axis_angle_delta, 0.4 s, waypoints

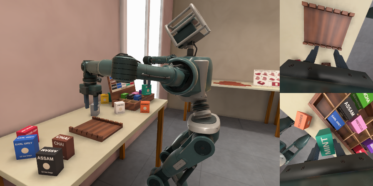R 376 -200 184, 0 1 -100, 86 -50 0, 43. L 451 378 151, 1 -1 -100, -100 8 -1, 51. Base. Camera -94 975 405, 40 -89 -22, -91 -42 2

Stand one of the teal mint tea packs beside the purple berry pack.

right position: 3.3 -3.7 1.3; rotation: 0.01 0.00 -1.00 25.8; gripper: 4.2
left position: 0.0 0.0 0.0
base: 0.0 0.0 0.0
